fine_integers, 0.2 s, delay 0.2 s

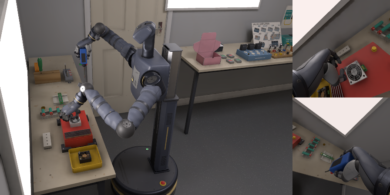R 421 -225 322, 4 -3 -100, 99 -10 4, 35, tips 17 17 124, 21 67 126, 4 67 125, -12 54 120, -28 60 109. L 542 185 117, -4 -4 -100, -100 -7 5, 9, tips 18 -30 106, 18 -64 108, 7 -43 74, -9 -40 65, -22 -39 60. Camera 574 1500 1041, -29 -81 -51, -95 30 7
42100,-22487,32232,22952,20728,193,3546,1690,1658,12402,2103,6698,12614,355,6711,12549,-1210,5368,11958,-2756,6026,10905,54219,18499,11749,22575,-20983,-77,879,1761,-2962,10638,1788,-6377,10810,657,-4306,7384,-950,-3983,6526,-2158,-3913,5962

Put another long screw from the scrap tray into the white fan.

42056,-22466,32346,22931,20748,193,2000,1690,5759,11002,1999,4095,11616,482,5047,11854,-1145,5259,11927,-2753,6022,10907,53177,26108,13037,22702,-21154,-49,872,1755,-2958,10638,1789,-6375,10804,657,-4312,7402,-951,-3994,6502,-2145,-3920,5971
